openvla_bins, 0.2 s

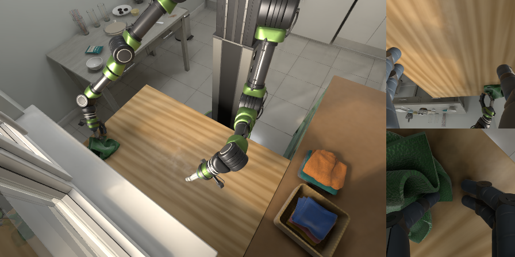R -549 37 1212, 8 61 79, -11 -78 61, 28, tips 0 -23 146, 12 22 147, -12 22 147. L 36 175 856, -17 21 96, -82 52 -26, 126, tips 0 72 146, 12 -71 147, -12 -71 147. Base. Camera 1833, -7 -53 -85

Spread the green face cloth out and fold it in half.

127 129 128 124 125 132 56 128 128 128 128 128 128 128 128 128 128 128 128 128 128 128 254 128 128 128 128 128 128 128 128 128 128 128 128
